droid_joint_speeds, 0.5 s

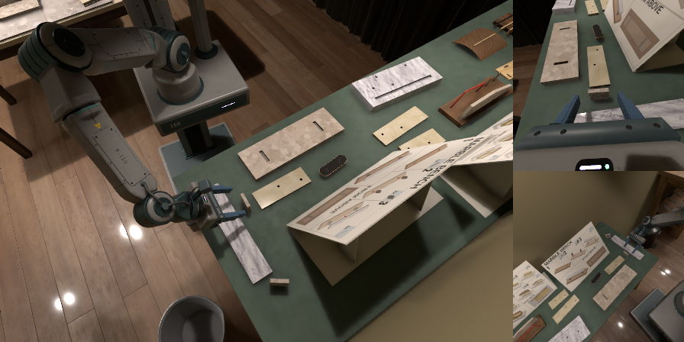R joints -130 -51 -135 98 -163 -57 -116, 560 -6 69, -3 76 -65, 100 4 0, 70. Torso joints 497. Base. Camera 876 -66 789, -45 19 -87, 43 90 -3

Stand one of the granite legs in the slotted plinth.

[-0.08, -0.10, -0.01, 0.07, -0.01, 0.19, -0.01, 0.42, 0.000, 0.000, 0.000, 0.000]
